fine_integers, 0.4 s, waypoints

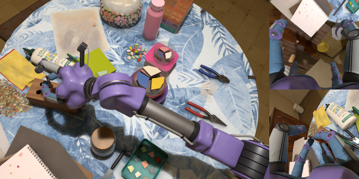R 836 -441 167, 85 -9 -51, -51 11 -86, 74, tips 0 -47 179, 13 0 178, 0 47 179, -13 0 178. L 735 -37 411, 0 0 -100, -48 -88 0, 195, tips 0 110 179, 110 0 179, 0 -110 179, -110 0 179. Camera 544 -188 793, 4 -46 -89, -94 -31 12
83605,-44104,16658,-14707,17240,-9324,7411,0,-4710,17890,1345,-18,17823,4,4661,17913,-1344,-14,17823,73479,-3675,41101,-30439,7769,0,19540,0,10978,17881,10987,1,17877,-2,-10986,17877,-10986,1,17877

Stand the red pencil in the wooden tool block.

79725,-43698,20017,-14664,17244,-9326,7387,0,-4589,17896,4445,-18,17823,3,4503,17919,-4444,-14,17823,73467,-3681,41111,-30438,7769,-3,19540,0,10979,17881,10987,1,17877,-2,-10987,17877,-10987,1,17877
